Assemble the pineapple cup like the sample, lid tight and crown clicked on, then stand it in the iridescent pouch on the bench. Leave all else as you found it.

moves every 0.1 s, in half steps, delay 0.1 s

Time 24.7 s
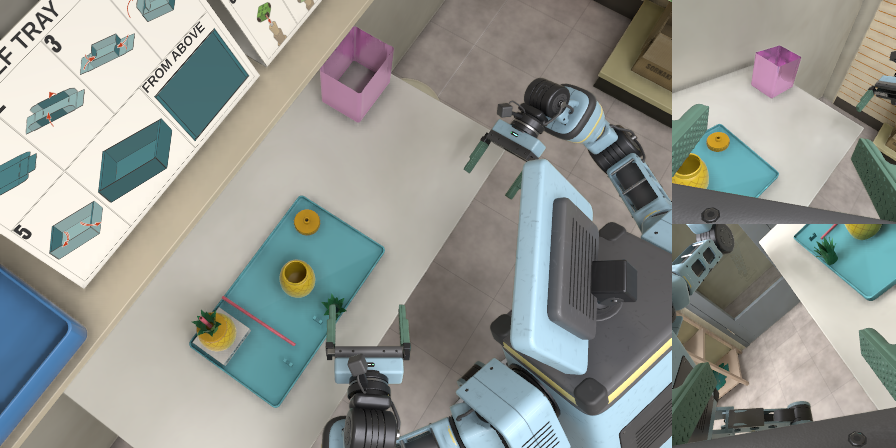C571 R576817384445540427439540568110e663847417 L509773308501529596600499499110e498829232

hold
R500496500 L500496500
R500486500e503484500 L502486499e505484485
R502474499e504470499 L502474499e509472479
R502464499e506460498 L502466499e510462481
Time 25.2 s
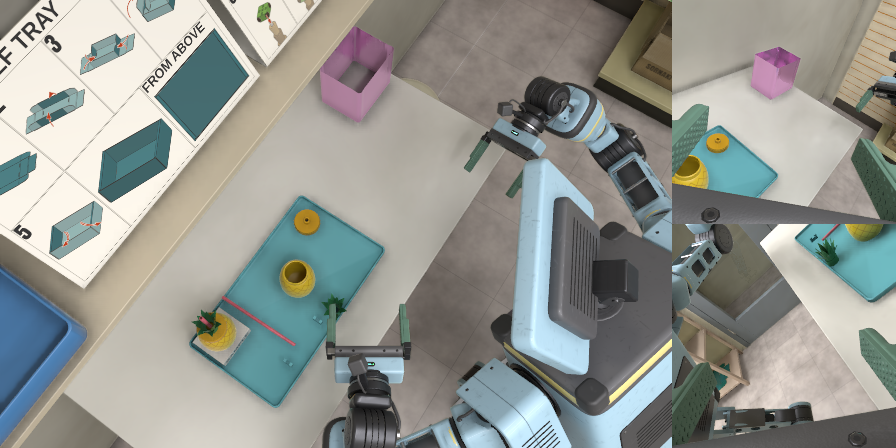C571 R576814384445540427439540568110e663843418 L509770308501529596600499499110e499826229

R500456500e504452499 L502456499e509452479
R500448500501500502500e501446502 L502446499501500502500e510440475
R500450500e500450500 L500450500e509444477
R500454500e500454497 L500456500e507452484
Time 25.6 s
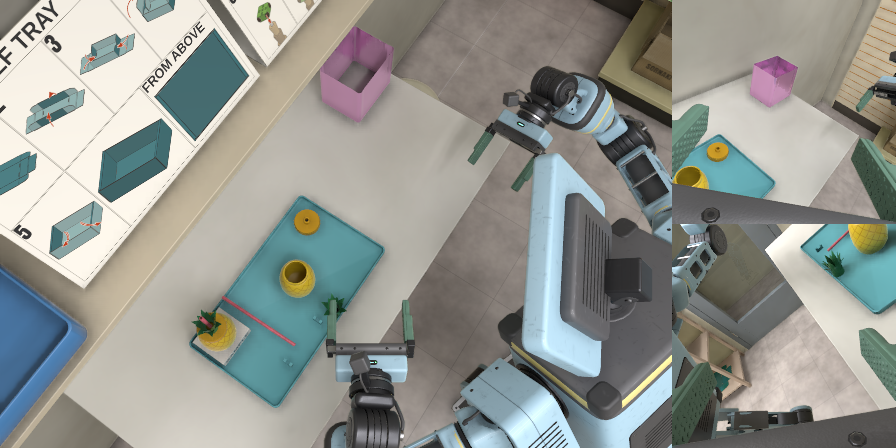C571 R576803384444540427439540569110e664832418 L509759307501529596600500499110e501813224

R500458500e502456496 L500458500e505456490
R500460500e503454497 L500458500e506456492
R500458500e503454497 L502458499e507456489
R500460500e503456495 L500460497e506458492
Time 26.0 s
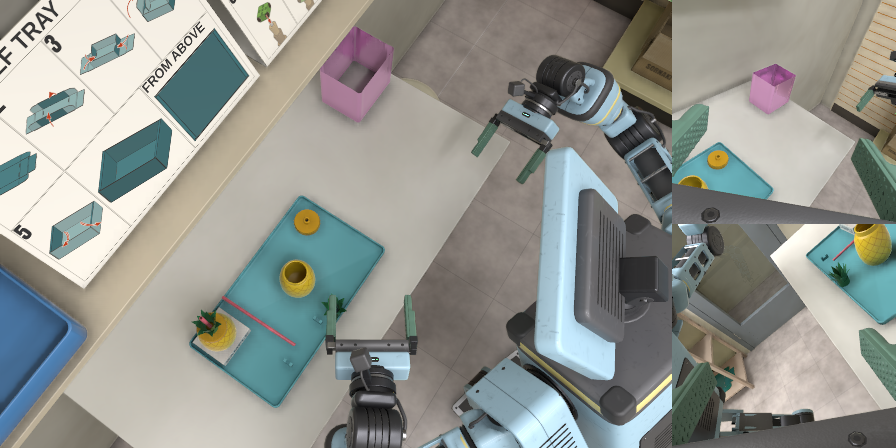C571 R576793384444540427439539569110e664822417 L509749307501528596600500499110e503803221

R502460499e505454493 L500460497e506460495
R502456499e505448493 L502454499e506454492
R500454500e505446493 L500454500e507450489
R500454500501500502500e505446493 L500454500e508452491
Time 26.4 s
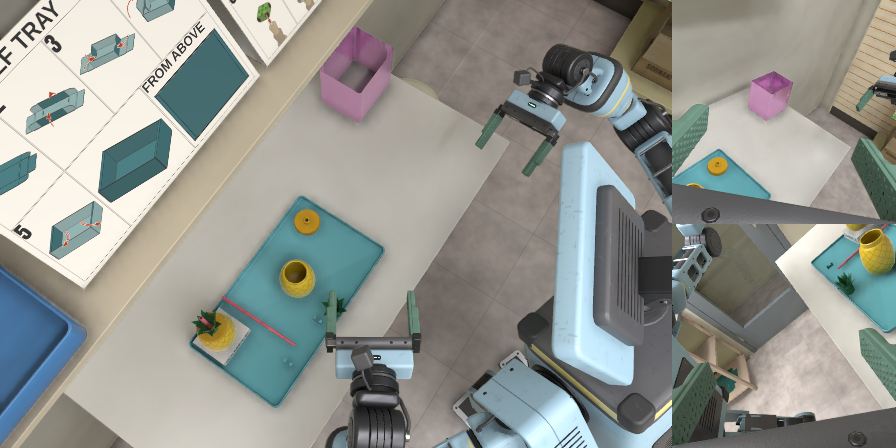C571 R576784383444540427439540568110e665811415 L509739307501528596600500499110e504792219

R500458500e506450492 L500458500e508456491
R500464500e507454489 L500464500e508462491
R500464500e505452488 L500464500e511460488
R500468500499500498500e508452485 L498466501e511460488
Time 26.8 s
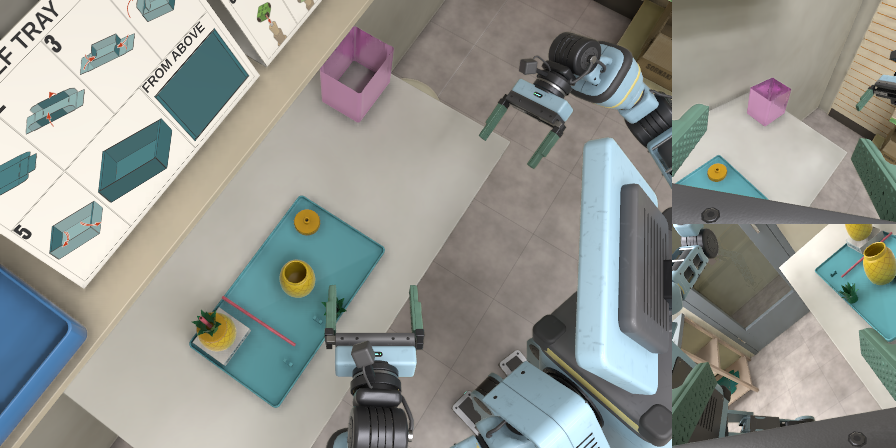C571 R576774383444540427439539569110e667800413 L509730307501528596600500499110e506782217

R498478501e511456482 L495478504e510472494
R497494503499500498500e510474487 L495492507499500498500
R497506503 L497504505
hold
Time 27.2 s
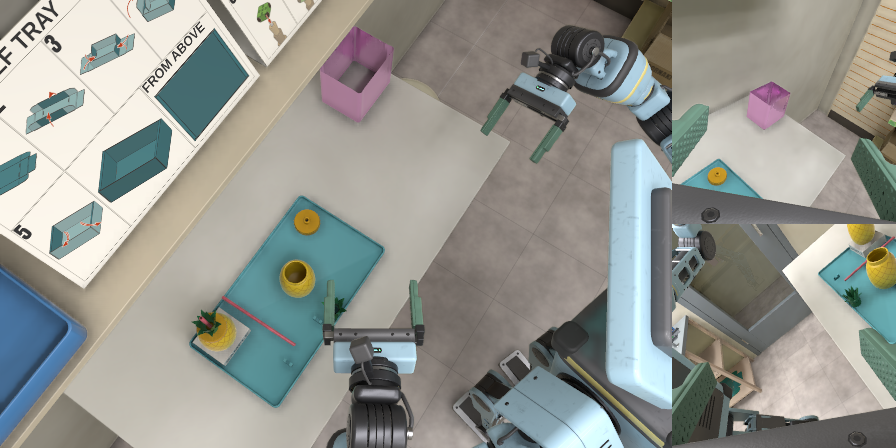C571 R576773384445540427439541568110e668794410 L509728308501529596600499499110e507779217

R500494500500500500500 L502496499500500500500
hold
hold
B502501502
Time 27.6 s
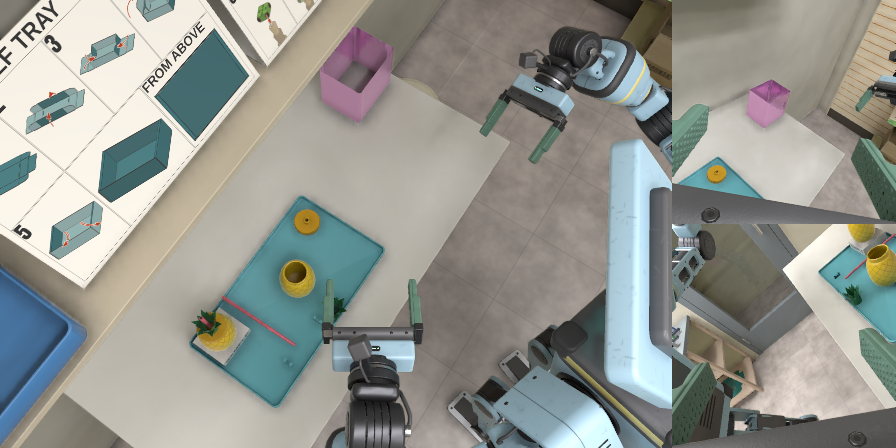C571 R576773384445540427439541568110e668794410 L509728308501529596600499499110e507779216

B508506509
B517513520
B527521531
B535527540
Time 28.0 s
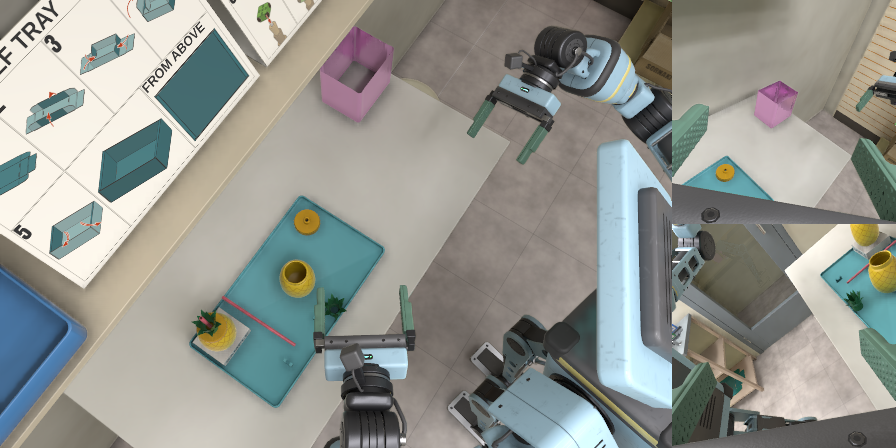C571 R563772382449540424435540565110e653794414 L500728302496529596600499505110e503778211

B540532546
B542533548
B542533548
B539531545
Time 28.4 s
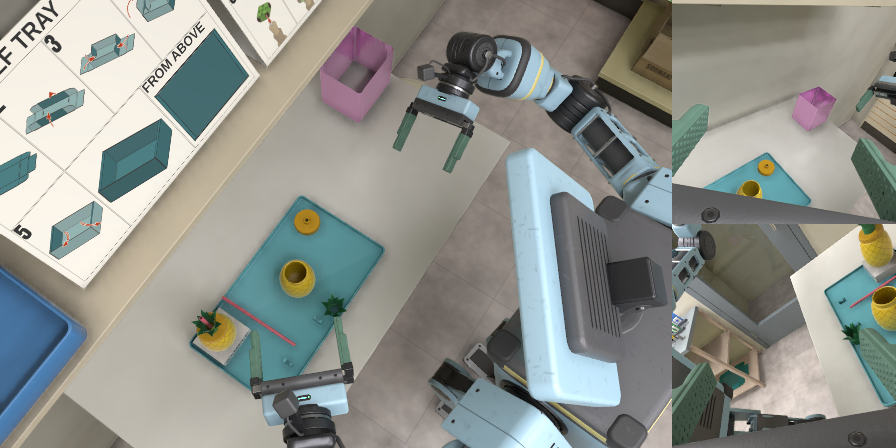C571 R521773374462540416426541553110e611794420 L472728285480529594598499521110e493778197

B533526538
B525519529
B516512519
B506505508
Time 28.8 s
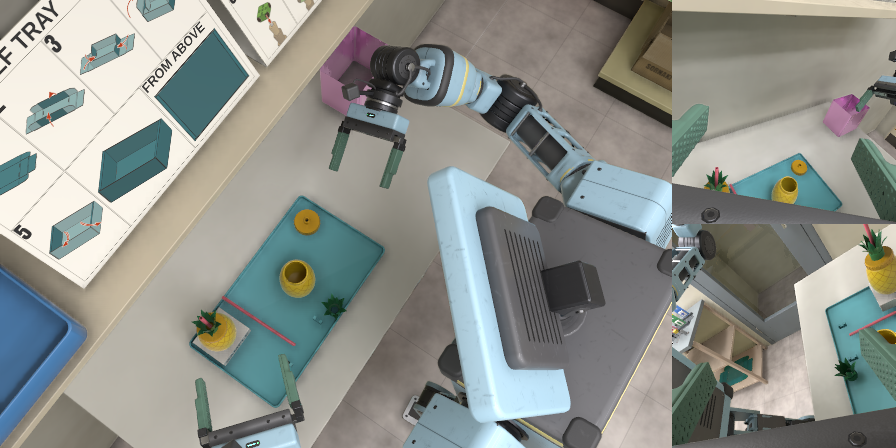C571 R502773367469540414422541547110e583794420 L460728275473529592596498528110e487778187

hold
hold
hold
hold
